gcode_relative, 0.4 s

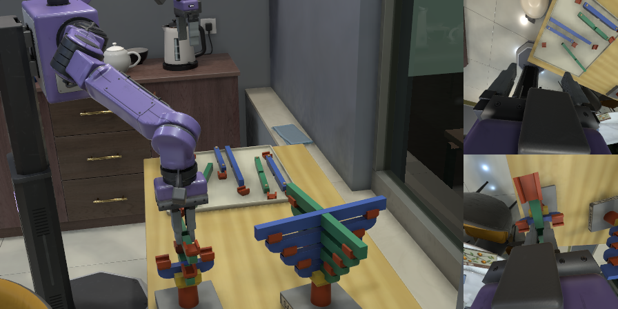R 112 -828 185, 0 1 -100, 99 -16 0, 14. L 421 -54 402, 0 0 -100, 0 -100 0, 94. Base. Camera -189 -1789 772, 36 85 -39, 91 -41 -4

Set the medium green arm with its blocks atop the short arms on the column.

T1 G91 G1 X-2.1 Y-1.9 Z-1.2 A0.0 B0.0 C0.0 S0.0
